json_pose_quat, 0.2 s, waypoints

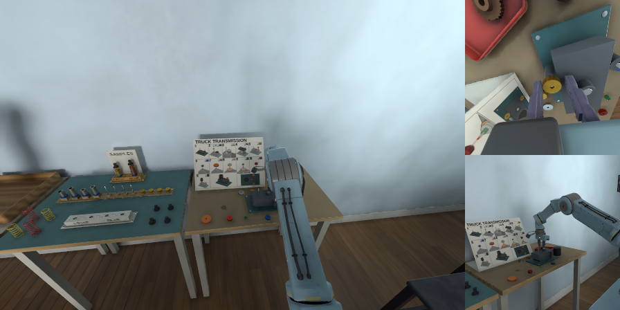R 719 -111 876, 0 0 -100, -100 9 0, 33. Camera 29 174 1488, 86 -10 -51, -11 -99 0
{"arm": {"position": [0.719, -0.111, 0.876], "rotation": [0.001, -0.675, 0.738, -0.002], "gripper": 0.033}}

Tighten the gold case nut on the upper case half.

{"arm": {"position": [0.718, -0.103, 0.876], "rotation": [0.002, -0.841, 0.541, -0.002]}}
